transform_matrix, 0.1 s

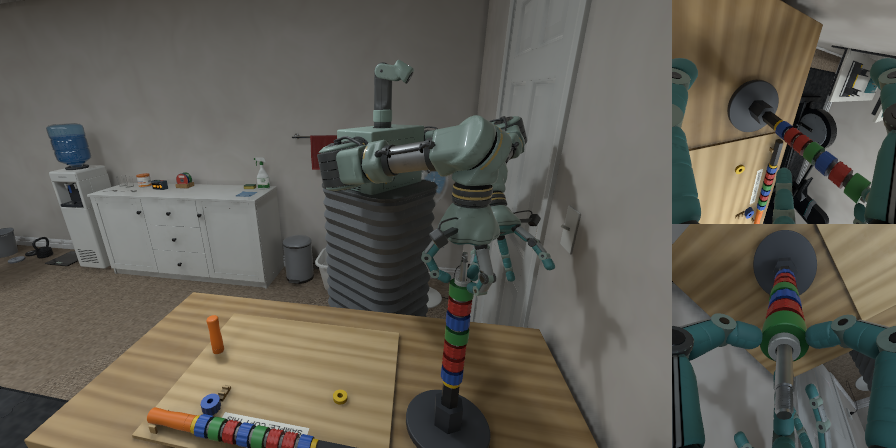R 584 -409 353, 1 0 -100, -87 48 0, 39, tips 0 -28 132, 24 14 133, -24 13 132. L 583 -202 296, 52 -36 -78, 84 2 55, 142, tips 0 82 147, 71 -41 147, -71 -41 147. Base. Camera 841 -910 671, -72 60 -35, 65 76 -4
right matrix: -0.485 -0.875 0.006 0.584 -0.875 0.485 0.004 -0.409 -0.007 -0.004 -1.000 0.353; gripper: 0.039; thumb: 0.000 -0.028 0.132; index: 0.024 0.014 0.133; middle: -0.024 0.013 0.132
left matrix: 0.185 0.836 0.516 0.583 0.931 0.018 -0.364 -0.202 -0.313 0.548 -0.775 0.296; gripper: 0.142; thumb: 0.000 0.082 0.147; index: 0.071 -0.041 0.147; middle: -0.071 -0.041 0.147
base: 0.000 0.000 0.000

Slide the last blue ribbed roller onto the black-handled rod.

right matrix: -0.484 -0.875 0.006 0.584 -0.875 0.484 0.004 -0.409 -0.006 -0.004 -1.000 0.367
left matrix: 0.185 0.836 0.516 0.583 0.931 0.018 -0.363 -0.202 -0.313 0.548 -0.775 0.296
